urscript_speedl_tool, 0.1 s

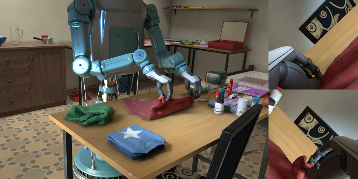R 157 355 1088, 16 98 -14, 72 -21 -66, 0, tips 16 44 121, 22 57 124, 4 54 123. L 320 386 1236, 14 98 -15, -65 21 73, 0, tips 14 -44 122, 26 -52 125, 3 -54 125. Base. Camera 440, 1 28 96, 100 -4 0

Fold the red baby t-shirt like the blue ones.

speedl(in_tool([0.001, -0.025, -0.018, 0.00, 0.00, 0.00]), a=5) # right
rq_move(255) # right
set_thumb([0.000, 0.000, 0.000]) # right
set_index([0.000, 0.000, 0.000]) # right
set_middle([0.000, 0.000, 0.000]) # right
speedl(in_tool([-0.001, 0.008, -0.004, 0.10, 0.00, 0.01]), a=5) # left
rq_move(255) # left
set_thumb([0.000, 0.000, 0.000]) # left
set_index([0.000, 0.000, 0.000]) # left
set_middle([0.000, 0.000, 0.000]) # left
set_base([0.000, 0.000, 0.00])
